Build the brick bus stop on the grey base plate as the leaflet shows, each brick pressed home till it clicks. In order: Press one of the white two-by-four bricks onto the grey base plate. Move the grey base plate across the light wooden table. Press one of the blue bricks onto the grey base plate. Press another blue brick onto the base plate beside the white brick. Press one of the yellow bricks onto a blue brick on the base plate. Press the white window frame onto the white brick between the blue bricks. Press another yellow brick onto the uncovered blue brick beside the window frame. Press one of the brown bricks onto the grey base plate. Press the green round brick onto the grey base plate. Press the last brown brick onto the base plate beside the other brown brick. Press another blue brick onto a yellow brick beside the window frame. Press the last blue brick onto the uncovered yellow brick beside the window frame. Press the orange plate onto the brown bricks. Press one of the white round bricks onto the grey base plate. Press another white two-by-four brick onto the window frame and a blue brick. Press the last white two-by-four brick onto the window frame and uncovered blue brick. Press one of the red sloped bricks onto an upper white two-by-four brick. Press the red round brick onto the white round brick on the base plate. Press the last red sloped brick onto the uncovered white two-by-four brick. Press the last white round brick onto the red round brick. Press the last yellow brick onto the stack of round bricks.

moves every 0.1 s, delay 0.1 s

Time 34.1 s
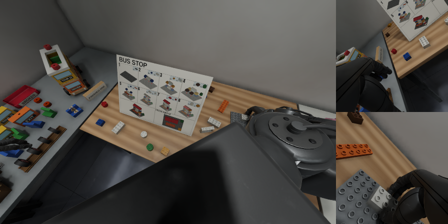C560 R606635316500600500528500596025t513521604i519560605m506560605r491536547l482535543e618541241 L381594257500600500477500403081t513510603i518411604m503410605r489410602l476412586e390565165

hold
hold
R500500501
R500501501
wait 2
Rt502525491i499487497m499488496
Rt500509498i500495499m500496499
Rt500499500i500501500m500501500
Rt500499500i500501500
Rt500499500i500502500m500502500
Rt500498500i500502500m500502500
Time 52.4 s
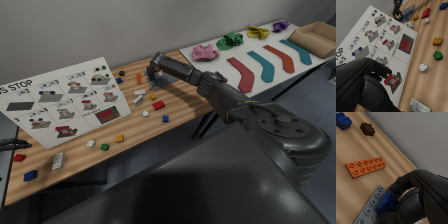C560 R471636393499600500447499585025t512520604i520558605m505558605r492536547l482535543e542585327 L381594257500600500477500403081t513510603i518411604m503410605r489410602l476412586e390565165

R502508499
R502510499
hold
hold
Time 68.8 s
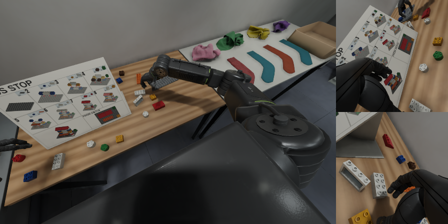C560 R470625356501600500411500545043t513511605i520567606m505567606r492534555l482532550e562583325 L382594257501600500477500403081t513510603i518411604m503410605r489410602l476412586e390565164

R471498433499479500500
R471498434499479500500
R471498434500479500500
R472498434500478500500
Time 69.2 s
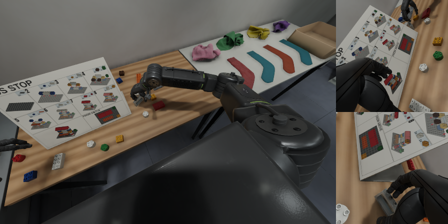C560 R460624335501600500403501523043t513511605i520567606m505567606r492534555l482532550e557586325 L382594257501600500477500403081t513510603i518411604m503410605r489410602l476412586e390565164

R472498434500478500500e468506500
R472498434499478500500e464506499
R472498434499479501500e462505498
R472498435499479501500e459506496
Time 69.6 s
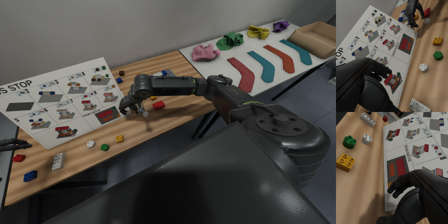C560 R451624314501600501400501500043t513511605i520567606m505567606r492534555l482532550e548588324 L382594257500600500477500403081t513510603i518411604m503410605r489410602l476412586e390565164

R474500438500480501500
R476504444500482500500
R482510457500486500500
R489514471499490500500
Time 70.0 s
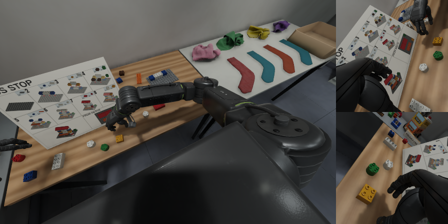C560 R443624297500600500402500480043t513511605i520567606m505567606r492534555l482532550e535590323 L382594257500600500477500403081t513510603i518411604m503410605r489410602l476412586e391565164

R495512484
hold
R500503497500499501500
hold
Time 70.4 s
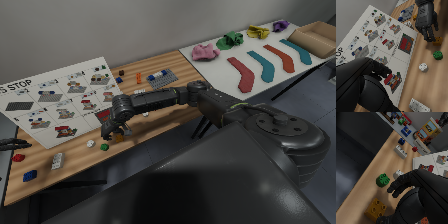C560 R439627288501600500405501470043t513511605i520567606m505567606r492534555l482532550e531592321 L382594257501600500477500403081t513510603i518411604m503410605r489410602l476412586e391565164

R501500500
hold
hold
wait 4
R502509500
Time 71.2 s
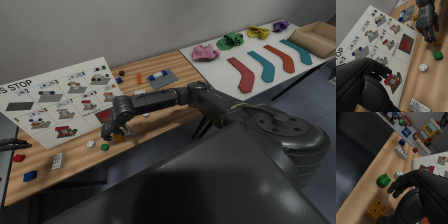C560 R439628288500600500405500469043t513511605i520567606m505567606r492534555l482532550e531592321 L382594257501600500477500403081t513510603i518411604m503410605r489410602l476412586e391565164

R502518500
R502524500
R501525500
R501518500
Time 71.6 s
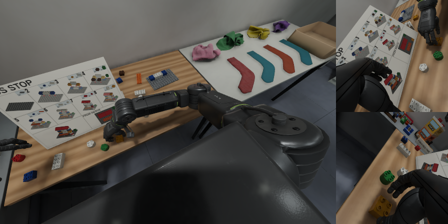C560 R439633288500600500405500469043t513511605i520567606m505567606r492534555l482532550e531594320 L382594257501600500477500403081t513510603i518411604m503410605r489410602l476412586e391565164

hold
hold
hold
hold
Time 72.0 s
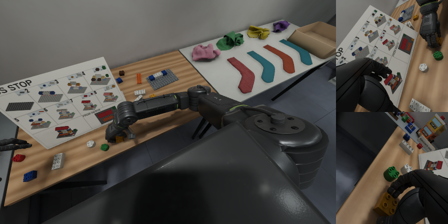C560 R439637288500600500405500469043t513511605i520567606m505567606r492534555l482532550e532596318 L382594257501600500477500403081t513510603i518411604m503410605r489410602l476412586e391565164

hold
Rt500507500i500494500m500494500
Rt500512500i500489500m500488500
Rt500513500i500488500m500487500
Rt500505499i500497499m500497499
Rt501514496i499495498m500495497r500500498l500501498
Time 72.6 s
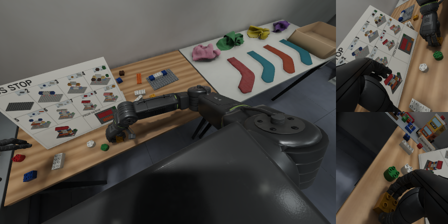C560 R439637288500600500405500469028t513518605i520559606m505559606r492534555l482532550e532596318 L382594257501600500477500403081t513510603i518411604m503410605r489410602l476412586e391565164

Rt502524492i499491497m500491495l501500498
R502494501500501500500t503526491i498488497m500489495r500500497l501500498
R503484503i498487496m499487495l501500498
R507476513500505500500r500500498
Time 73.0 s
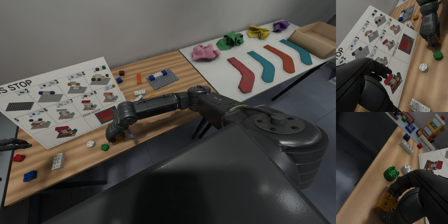C560 R439637288500600500405500470026t513521604i520560605m506559605r492534553l483533548e532596318 L382594257501600500477500403081t513510603i518411604m503410605r489410602l476412586e391565164

R514474527500511500500i499486497r500500498l500500498
R522477543500517500500r500500498l500500498
R528483555500521500500
R531488561500523500500t502524491r500500498l500500498
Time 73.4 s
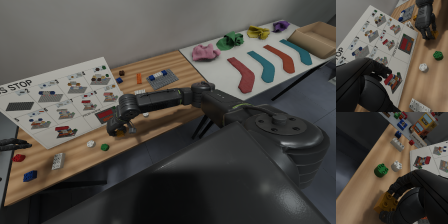C560 R443629295500600500402500479026t513521604i520559605m505559605r492534551l483533546e537593321 L382594257501600500477500403081t513510603i518411604m503410605r489410602l476412586e391565164

R532491564500524500500
R532493565500524500500
R532493565501524500500r499501499l500501499
R533494565501524500500
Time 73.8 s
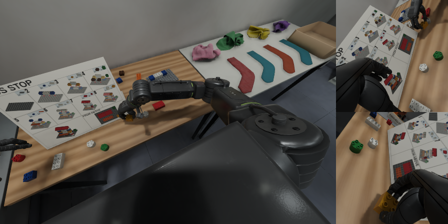C560 R451626312500600499400500501026t513521604i520559606m505559605r492534549l482533544e549590323 L382594257501600500477500403081t513510603i518411604m503410605r489410602l476412586e390565164

R533493565501524500500e529486502
R533493565500525500500e525486502
R533493565500525500500r500501499l500501499
R533493565500525500500
